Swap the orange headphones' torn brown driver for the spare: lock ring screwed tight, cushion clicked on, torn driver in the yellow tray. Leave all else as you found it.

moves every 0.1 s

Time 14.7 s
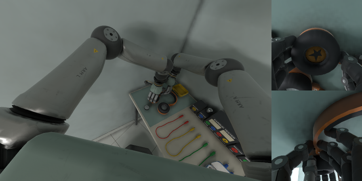C552 R552649362466589470565499424003t500487645i523521647m500508647r477511647e574553309 L537646348500600500557500582073t500545645i523460647m500454647r477460646e475536325

Ri500495500m500499500 Li500523496
Rt500499499
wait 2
R498504499i500495500 L499498500
R498505499 L499497500
R498506499t500506498i500496499m500495498r500497499 L499494500
R498507499t500520490i500488496m500488494r500490496 L499491500
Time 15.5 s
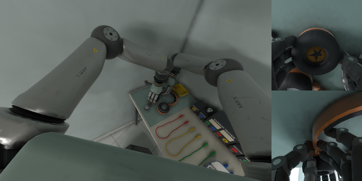C552 R552649362466589470565499424004t500486645i523521647m500507647r477511646e574553309 L537646348500600500557500582073t500545645i523460646m500454646r477460646e475535325

Rt500528483i500483494m500483491r500485493 L500488500
R498507498t500527484 L499488499
R499506498m500483491r500483493 L499485499
Rt500526484m500482491r500482493 L499481500
R499503498t500527484m500481491 L499482500
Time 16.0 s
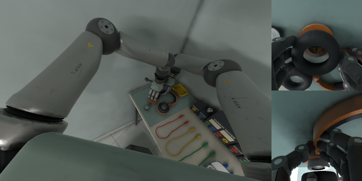C552 R552650362465589470566500425000t500490643i523509643m500506646r477511645e574554309 L537638348500600500557500582073t500545644i523460646m500454646r477460646e473530325

R499500498t500528483 L499486499
R499498498 L500491499
Rt500528482i500493498m500480490r500481492 L500495499
Rt500527483r500483492
Rt500522488i500495498m500483492r500487494
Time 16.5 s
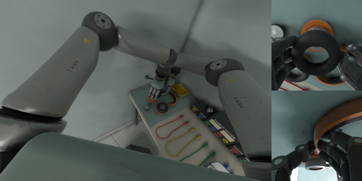C552 R552649362466589470565499424000t500490643i523511644m500507646r477509645e574553308 L537633347500600500557500582073t500545644i523460646m500454646r477460646e472527324

Rt500521489m500484493r500487495
hold
Rr500488495
R499498499 L499500498
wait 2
R499499499
hold
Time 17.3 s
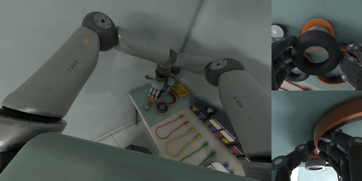C552 R552649362466589470565500424000t500490643i523511644m500507647r477509646e574553308 L537634347500600500557500582073t500545644i523460646m500454646r477460646e472527324

L498499498500501500500
L497500491500505500500
L496502481500512500500
L494503468500521500500
L492504456500530500500
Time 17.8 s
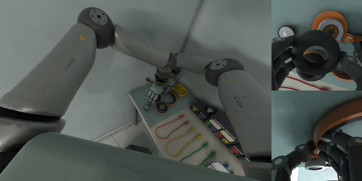C552 R552649362465589470565500424000t500490643i523511644m500507647r477509646e574553308 L535635337500600500575500566073t500545644i523460646m500454646r477460646e471525324

L491506448500535500500
L491506446500536500500e502488495
L491508447499535500500e506490494
Rt500520489i500493497m500483492 L492510453499532500500
L494518464500524500500
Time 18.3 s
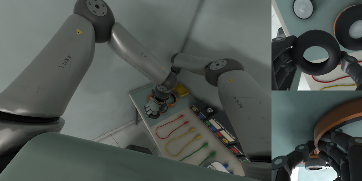C552 R552649362465589470565500424000t500490643i523511644m500507647r477509646e574553309 L530640310500600500600500508073t500545644i523460646m500454646r477460646e473520321

L496524478500514500500t500469494i500516498m500522498r500516498
L497526489499507500500t500489499i500506500m500507500r500506500
L499522496t500501500i500499500m500499500r500499500
Rt500524486i500491496m500482490r500486494 L499515499
Rt500527484i500489495m500480489r500485493 L499507499i500499500r500499500
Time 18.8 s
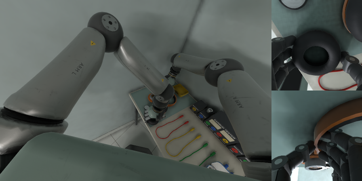C552 R552649362465589470565500424000t500490643i523511644m500506647r477509646e574553308 L530651306500600499600500499077t500547644i523459647m500452646r477459647e477527322

Rt500522487i500492496m500483491r500487494 L499502499t500499500i500499500m500499500r500499500
Rt500520489i500493497m500484492r500488495 Lt500502500i500497500m500497500r500497500
Lt500506500i500491500m500493500r500491500
Lt500510500i500487500m500491500r500488500
Lt500510500i500489500m500491500r500489500
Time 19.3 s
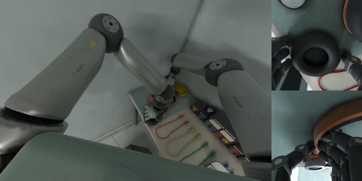C552 R552649362465589470565500424000t500490644i523511643m500506647r477509646e574553308 L530652306500600499600500499088t500552645i523450647m500446647r477451647e477528322

Lt500506500m500495500
Lm500499500
Lm500502500
hold
Lm500502500
hold
L499496499
